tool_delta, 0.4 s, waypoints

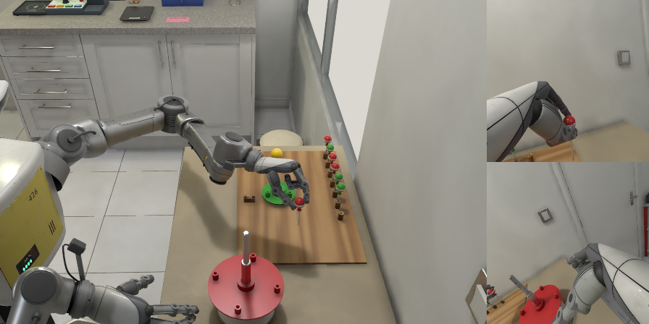R -145 728 504, 57 53 63, 73 2 -68, 104, tips 9 -10 133, 25 112 135, 7 113 135, -11 113 131. L 139 785 821, 44 68 -58, -85 53 -3, 10, tips 15 -32 134, 16 -68 135, 7 -48 68, -11 -47 60. Base. Camera 986, 0 62 78, 100 0 0

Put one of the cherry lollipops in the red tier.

R500500500 L589558487487513516490t501484495i502515496m500500500r500500500 B500500500
